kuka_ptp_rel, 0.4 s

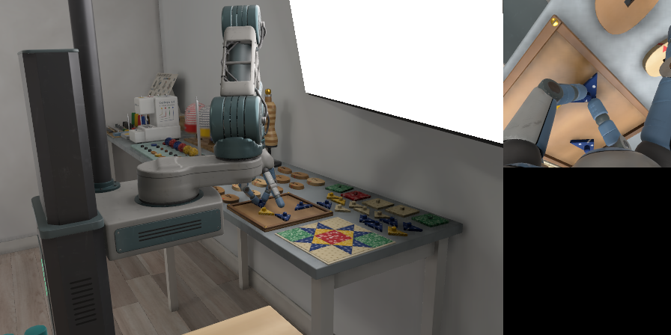R joints 15 -70 27 129 3 22 53, 414 201 32, 7 0 -100, 100 1 7, 10, tips 0 -14 158, 121 0 140, 0 15 158, -122 0 140. Torso joints 568. Base. Camera -245 -963 465, 46 85 -24, 87 -48 -3

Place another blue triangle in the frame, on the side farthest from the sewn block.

PTP_REL {A1 -0.02, A2 0.02, A3 0.09, A4 -0.03, A5 0.00, A6 -0.03, A7 0.00}
GRIP(12.0)
SET_thumb({thumb_x 0.0, thumb_y -3.2, thumb_z 0.5})
SET_middle({middle_x 0.0, middle_y 4.6, middle_z 0.3})
